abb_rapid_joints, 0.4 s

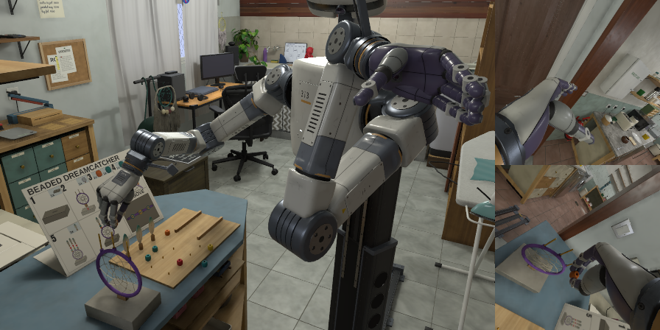R joints 36 40 -36 102 39 -63 -3, 622 -216 1090, 26 -15 -95, 79 60 12, 10, tips 14 31 124, 24 55 126, 6 57 125, -10 42 56, -22 42 51. L joints 61 6 4 139 -70 -106 54, 383 452 1522, 77 56 -30, 55 -82 -13, 96, tips 15 12 123, 21 -106 124, 4 -106 125, -13 -107 122, -28 -104 102. Torso joints 889. Base. Camera 764 723 1620, -47 -79 -39, -86 51 -1
T_ROB_R: MoveAbsJ [36.5,40.3,-36.4,102.2,39.3,-63.1,-2.8], vmax, fine, tool0;
T_ROB_R: g_MoveTo 10.3;
T_ROB_R: Set_thumb [13.6,30.6,124.0];
T_ROB_R: Set_index [24.1,55.2,125.8];
T_ROB_R: Set_middle [6.4,56.8,125.5];
T_ROB_R: Set_ring [-9.8,42.3,56.4];
T_ROB_R: Set_little [-22.0,41.8,51.1];
T_ROB_L: MoveAbsJ [61.3,5.7,4.4,138.6,-70.1,-105.7,54.1], vmax, fine, tool0;
T_ROB_L: g_MoveTo 96.0;
T_ROB_L: Set_thumb [15.0,12.0,123.1];
T_ROB_L: Set_index [21.1,-105.6,124.2];
T_ROB_L: Set_middle [4.0,-106.2,125.3];
T_ROB_L: Set_ring [-12.6,-106.9,121.5];
T_ROB_L: Set_little [-28.2,-104.4,102.2];
Set_torso [889.5];
Set_base [0.0,0.0,0.0];

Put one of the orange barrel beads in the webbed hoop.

T_ROB_R: MoveAbsJ [43.4,34.6,-38.2,93.7,40.0,-64.1,-6.0], vmax, fine, tool0;
T_ROB_R: g_MoveTo 0.0;
T_ROB_R: Set_thumb [15.7,38.6,122.1];
T_ROB_R: Set_index [22.4,49.6,124.3];
T_ROB_R: Set_middle [6.5,52.7,123.5];
T_ROB_R: Set_ring [-9.9,42.5,56.2];
T_ROB_R: Set_little [-21.4,41.0,51.7];
T_ROB_L: MoveAbsJ [61.4,5.7,4.4,138.7,-70.2,-105.8,54.0], vmax, fine, tool0;
Set_base [-0.1,0.0,0.0];
